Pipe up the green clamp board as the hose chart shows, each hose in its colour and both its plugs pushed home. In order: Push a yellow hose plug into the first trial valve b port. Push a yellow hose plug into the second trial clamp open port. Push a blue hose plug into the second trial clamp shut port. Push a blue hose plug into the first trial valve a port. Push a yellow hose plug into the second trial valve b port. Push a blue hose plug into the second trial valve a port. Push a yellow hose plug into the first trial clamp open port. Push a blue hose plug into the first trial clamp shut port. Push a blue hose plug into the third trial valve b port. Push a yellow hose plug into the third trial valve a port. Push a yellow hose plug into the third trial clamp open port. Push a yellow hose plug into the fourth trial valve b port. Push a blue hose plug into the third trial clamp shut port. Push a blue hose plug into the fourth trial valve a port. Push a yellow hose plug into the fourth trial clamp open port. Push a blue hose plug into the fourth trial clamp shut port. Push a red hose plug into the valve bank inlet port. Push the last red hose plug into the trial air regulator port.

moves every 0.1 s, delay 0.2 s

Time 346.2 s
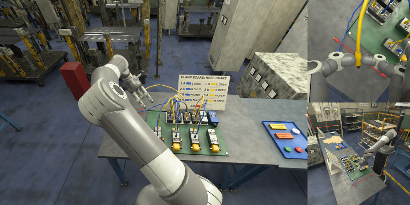C545 R481650416534591522558498418006t500483657i530595676m500512659r470594676e471559305 E487545

R538474500499483501500
R541479500498483502500
R543484499497483502500
R544487499496483502500
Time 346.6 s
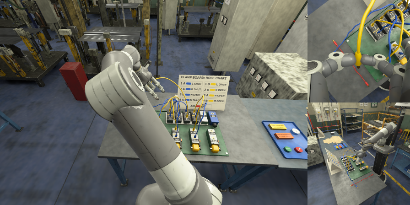C545 R497637416527591530577498437006t500483657i530595676m500512659r470594676e487544300 E487545

R547490498496483502500
R550492497497483502500
R551494496498483502500
R552496496499484501500
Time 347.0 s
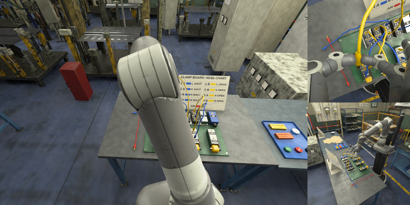C545 R517632415516594531592498460006t500483657i530595676m500512659r470594676e504536299 E487545

R552498495501486500500
R552500493503487500500
R552500491505488500500
R553501491507488500500
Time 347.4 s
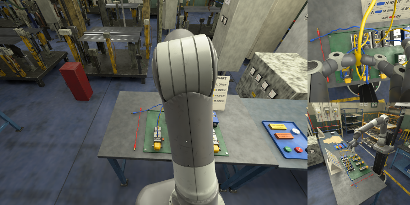C545 R539630413507594534598499483006t500483657i530595676m500512659r470594676e518532298 E487545

R552502490509489500500
R552503489510491500500
R547504488511493500500
R542505489512494501500
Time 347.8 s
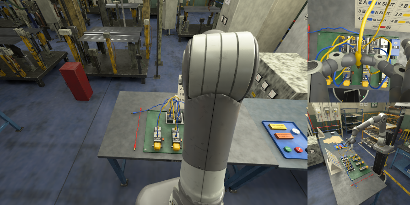C545 R562631409500589545600499500006t500483657i530595676m500512659r470594676e529530293 E487545

R539506490512494501500
R537507489512495501500
R535509489512495502500
R534511489512495502500
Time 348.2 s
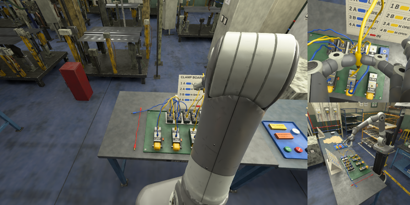C545 R579633406495581558600499509006t500483657i530595676m500512659r470594676e536529292 E487545

R533513489513496502500
R532516488514496502500
R532522487515496503500
R532529485516496503500
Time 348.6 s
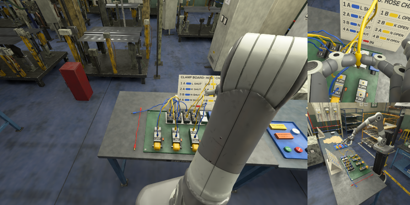C545 R596638400488567573599500516006t500484657i530595676m500512659r470594676e548532296 E487545

R527538484516497503500
R519545484514497504500
R510550486511497503500
R503552488509498502500
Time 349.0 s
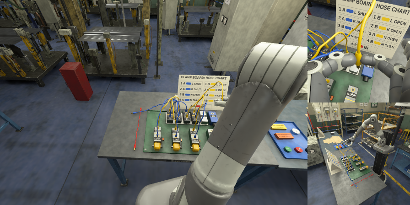C545 R608652394482549585598499521005t500484657i530595676m500512659r470594676e567544308 E487545

R497552489507499502500
R494552490505499502500
R492550492503499501500
R491546493502500501500
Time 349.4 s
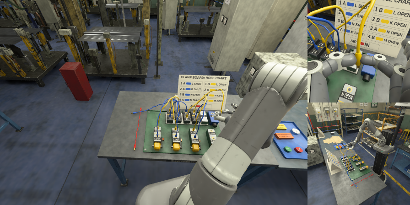C545 R609674389478537590597500524005t500484657i530595676m500512659r470594676e585561316 E487545

R492540495
R493535496
R495528498
R497521498500500500500
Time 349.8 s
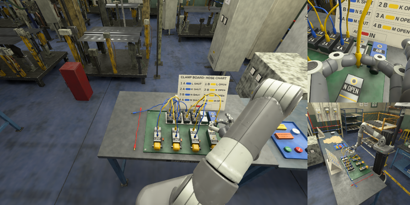C545 R606693386477534591597500524005t500484657i530595676m500512659r470594676e594576321 E487545

R498512499
R499505499
hold
R500500500
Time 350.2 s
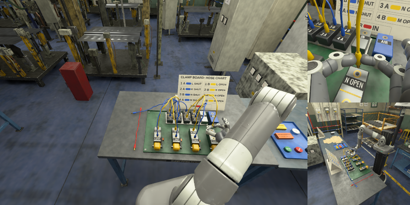C545 R604701385477534591597500525005t500484657i530595676m500512659r470594676e597582322 E487545

hold
hold
hold
hold
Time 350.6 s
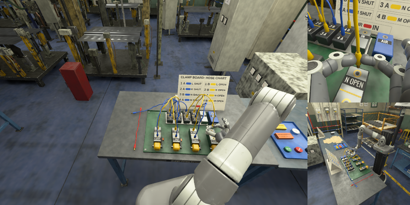C545 R605701385477534591597500524005t500484657i530595676m500512659r470594676e597582322 E487545

hold
hold
hold
hold
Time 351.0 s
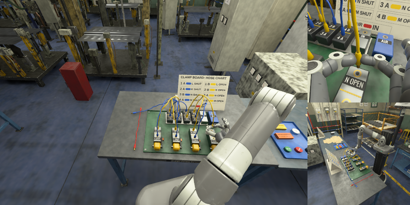C545 R605701385477534591597500524005t500484657i530595676m500512659r470594676e597582322 E487545

hold
R500505495t500516490m500473482
R501509490t500515491m500475484
R501509493t500513492m500477485
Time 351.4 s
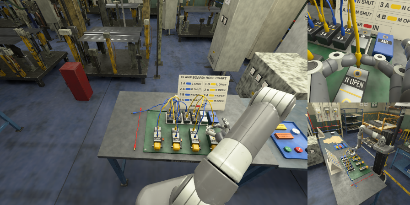C545 R605702385477534591597500525005t500484657i530595676m500512659r470594676e597583322 E487545

R500507500m500478486
R499505503t500512493m500479487
R499504503
Rt500511494m500480488
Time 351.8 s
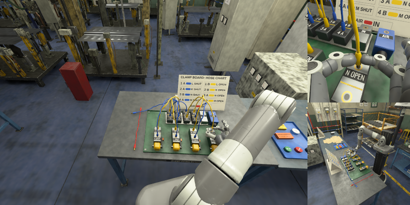C545 R605705383477534591597500525006t500484657i530595676m500513660r470594676e599586322 E487545

R500503501
hold
hold
R500502498m500481489
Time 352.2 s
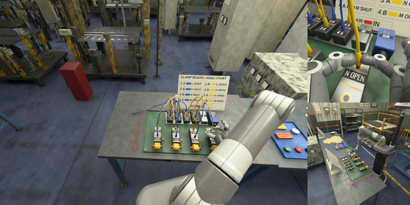C545 R605706384477534591597500524006t500483657i530595676m500513660r470594676e599586323 E487545

R501502496
R502503496
R501504497
R501505498
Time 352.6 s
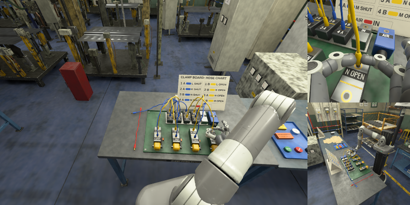C545 R605706383477534591597500524006t500483657i530595676m500513660r470594676e600586322 E487545

R501504499
R500504499
R500504500
hold
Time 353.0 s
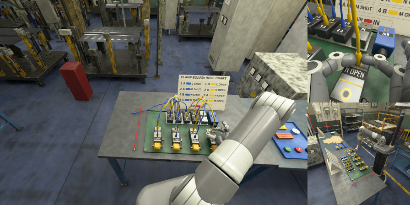C545 R605707383477534591597500524006t500483657i530595676m500513660r470594676e600587322 E487545

hold
R500502500t500508496m500485491
R500501501t500503499m500494498
R500499501t500499500m500501500
R500496501t500498500m500502500
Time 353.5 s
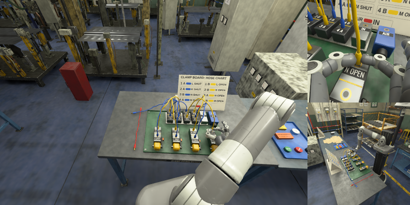C545 R605707383477534591597500524006t500483657i530595676m500513660r470594676e600587322 E487545

R500489502t500497500m500503500
R501485502t500496500m500503500
R500490500t500492500i500514492m500508499r500514493
R500496500t500494500i500519489m500507499r500517491
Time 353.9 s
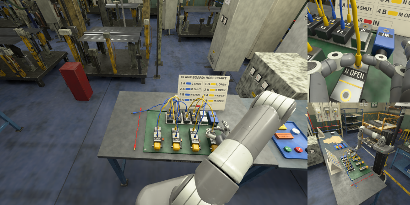C545 R605704383477534591597500524012t500480657i530595676m500516661r470594676e598583321 E487545

R500500500t500497501i500520488r500520488
Ri500517488m500501500r500514490
Ri500511491r500511492
Ri500507494r500508494
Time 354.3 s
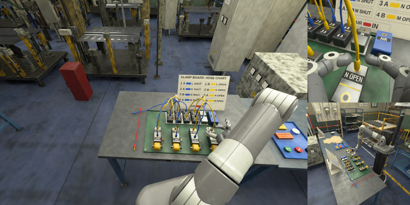C545 R606702383477534591597500524025t500475657i530615665m500523660r470613666e598583321 E487545

Rt500506500i500504496m500495500r500507495
Rt500505500
Rt500505500m500495500
Rt500503500m500495500
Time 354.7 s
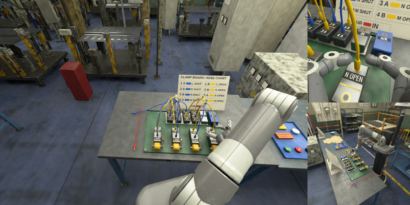C545 R606702383477534591597500524022t500476658i530623658m500522660r470623658e598583321 E487545

Rt500503500m500495500
Rt500503500m500495500
Rt500504500m500495500
Rt500504500m500495500
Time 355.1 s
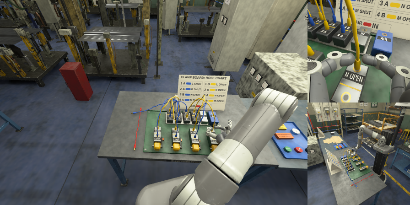C545 R606702383477534591597500524010t500481658i530624657m500514660r470625657e598583321 E487545

Rt500500499m500495500
Rt500503498i500499501m500495497r500499501
Rt500510494i500497503m500485490r500496503
Rt500517490i500495505m500477483r500493506
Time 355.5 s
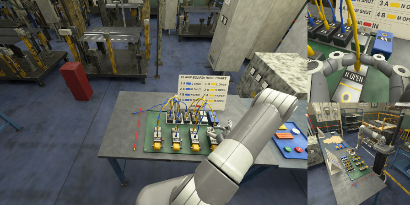C545 R606702383477534591597500524005t500482659i530624657m500510661r470625657e598583321 E487545

R500501500t500518489i500492506m500474481r500492506
R501504500i500492506r500492506
R501506501t500517489i500492506m500473481r500492506
R500508501t500518489i500492505m500472480r500492505
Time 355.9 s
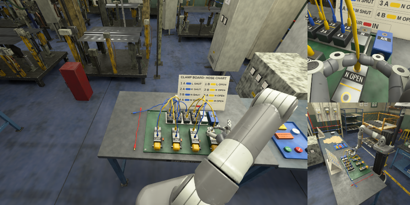C545 R606702383477534591597500524001t500485657i530618662m500509659r470617663e598583322 E487545

R500509501i500492505r500492505
R500511501i500492505r500492505
R500510500i500492505r500492505
R500511500i500492504r500492505
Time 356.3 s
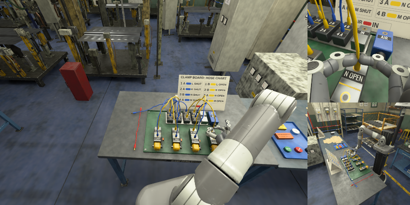C545 R606704384477534591597500524000t500485657i530608669m500509659r470608670e599585322 E487545

Ri500492504r500493504
Ri500493504
hold
hold
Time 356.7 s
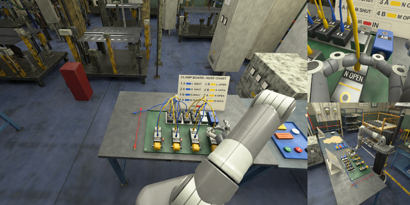C545 R606704384477534591597500524000t500485656i530599674m500509659r470599675e599585323 E487545

R500506501t500515491i500501499m500475483r500502499
R500502500t500505496i500513493m500490493r500513492
R502498495t500493501i500521488m500508500r500517490
R503493488500500500500t500488502i500519488m500515501r500521485
